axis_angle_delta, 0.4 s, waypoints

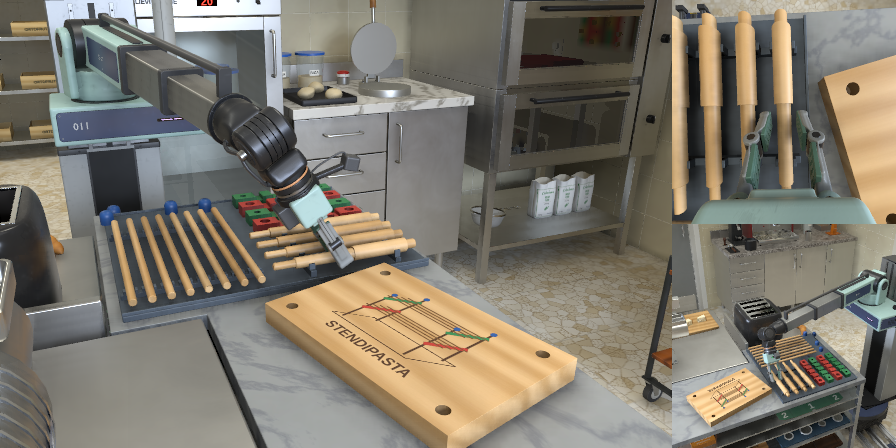R 843 276 37, 0 50 -87, 100 -1 0, 32. Base. Camera 1681 -90 437, -86 37 -36, 40 92 0

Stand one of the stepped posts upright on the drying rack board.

position: 0.0 0.0 -0.3; rotation: -0.77 -0.47 -0.42 0.1; gripper: 0.0
